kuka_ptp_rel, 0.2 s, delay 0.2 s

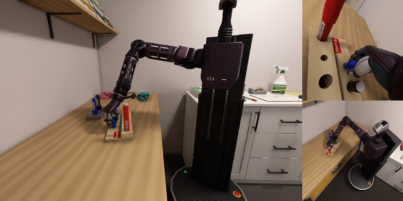R joints -50 113 4 101 31 -12 84, 455 -409 841, 1 0 -100, 100 -2 1, 19, tips 13 24 104, 20 56 105, 6 55 106, -8 33 50, -18 33 45. Torso joints 647. Base. Camera 901 122 1146, -80 -54 -27, -56 83 0

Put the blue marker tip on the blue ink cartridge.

PTP_REL {A1 10.04, A2 4.19, A3 -12.40, A4 0.43, A5 3.83, A6 4.28, A7 0.98}
GRIP(3.8)
